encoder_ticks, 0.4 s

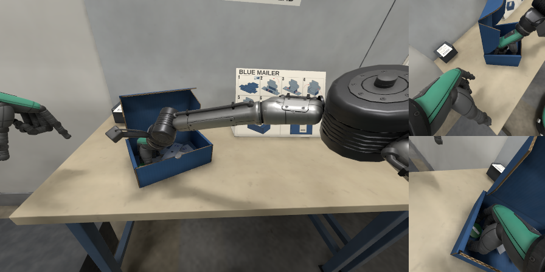R joints 124 12 -116 83 84 -39 61, 622 94 18, -6 18 -98, 93 36 1, 31, tips 15 14 124, 15 77 125, 7 44 74, -10 41 66, -21 39 60. L joints 108 63 -73 81 106 -82 -7, 590 309 143, -25 -15 -96, -84 52 14, 72, tips 15 12 123, 15 -106 124, 7 -43 75, -10 -40 66, -22 -39 60. Torso joints 126. Base. Camera 224 -16 378, 83 -16 -53, -16 -99 5
3463,2190,723,2987,3005,1608,2745,31,15,14,124,15,77,125,7,44,74,-10,41,66,-21,39,60,3278,2765,1218,2964,3258,1115,1971,72,15,12,123,15,-106,124,7,-43,75,-10,-40,66,-22,-39,60,126,0,0,2048

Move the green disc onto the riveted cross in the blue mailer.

3463,2190,723,2987,3005,1608,2744,21,15,21,124,15,69,125,7,44,74,-10,41,66,-21,39,60,3278,2765,1218,2964,3258,1115,1971,72,15,13,123,15,-105,123,7,-43,75,-10,-40,66,-21,-39,60,126,0,0,2048
